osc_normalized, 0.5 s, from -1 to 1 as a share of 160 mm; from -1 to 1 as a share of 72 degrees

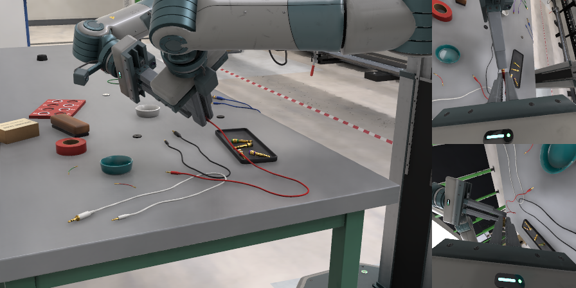R 663 129 116, -47 80 -37, -27 -53 -81, 8. L 647 164 107, -41 -57 -71, -78 -17 60, 7. Base. Camera 1053 1083 387, -40 -86 -32, -91 42 1

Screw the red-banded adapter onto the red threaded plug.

[-0.001, 0.003, -0.002, -0.388, 0.667, -0.301, 0.88, 0.000, 0.000, 0.000, 0.000, 0.000, 0.000, 1.00, 0.000, 0.000, 0.000]
